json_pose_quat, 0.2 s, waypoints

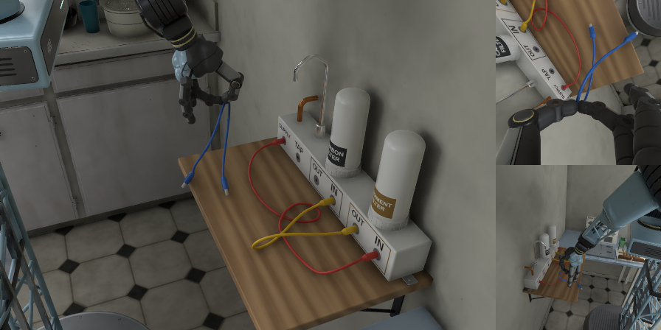R 485 207 1067, 44 4 -90, -81 44 -38, 0, tips 0 -13 160, 30 90 178, 0 7 163, -30 103 173. Camera 329 -821 1649, 16 78 -60, 98 -20 0
{"arm": {"position": [0.485, 0.207, 1.067], "rotation": [0.202, -0.517, 0.825, -0.106], "gripper": 0.000, "thumb": [0.000, -0.013, 0.160], "index": [0.030, 0.090, 0.178], "middle": [0.000, 0.007, 0.163], "ring": [-0.030, 0.103, 0.173]}}

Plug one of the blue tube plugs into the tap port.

{"arm": {"thumb": [0.000, 0.001, 0.150], "index": [0.030, 0.093, 0.177], "middle": [0.000, -0.016, 0.146], "ring": [-0.030, 0.104, 0.173]}}
